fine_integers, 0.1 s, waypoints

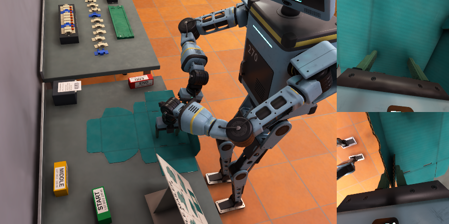R 375 -64 841, 26 0 -97, 97 -3 26, 17. L 490 62 816, 0 -14 -99, -100 2 0, 84. Base. Camera 753 934 1876, -20 -68 -71, -97 23 6
37512,-6429,84071,21140,20531,2706,1687,49013,6197,81598,21270,-21675,1535,8437,0,0,0

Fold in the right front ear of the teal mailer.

37072,-6626,87096,21188,20551,2715,4067,48780,6317,80408,21338,-21759,1624,8500,-34,54,0
